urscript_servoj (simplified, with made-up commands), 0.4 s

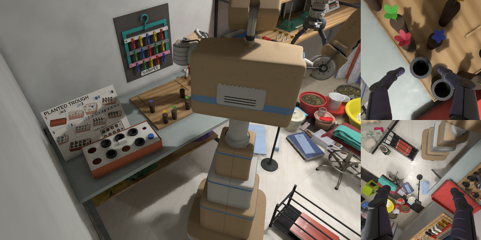R joints 154 33 -113 116 -83 53 75, 292 -253 527, 0 0 -100, 0 100 0, 126, tips 0 -74 146, 0 74 147. L joints 80 7 -127 60 -69 5 -12, 402 274 96, -11 29 -95, 94 35 0, 70, tips 0 44 146, 0 -43 146. Torso joints 660. Base. Camera -996 -69 1127, 70 27 -66, 31 -95 -5
right: servoj([2.6793, 0.5778, -1.9706, 2.0174, -1.4457, 0.9172, 1.3073])
right: rq_move(0)
right: set_thumb([0.000, -0.074, 0.146])
right: set_index([0.000, 0.074, 0.147])
left: servoj([1.3975, 0.1163, -2.2200, 1.0400, -1.2057, 0.0953, -0.2140])
left: rq_move(113)
left: set_thumb([0.000, 0.044, 0.146])
left: set_index([0.000, -0.043, 0.146])
set_torso([0.660])
set_base([0.000, 0.000, 0.0000])

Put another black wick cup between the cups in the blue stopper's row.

left: servoj([1.3263, 0.0766, -2.2528, 0.9241, -1.1569, 0.1044, -0.2535])
left: rq_move(137)
left: set_thumb([0.000, 0.037, 0.146])
left: set_index([0.000, -0.036, 0.146])
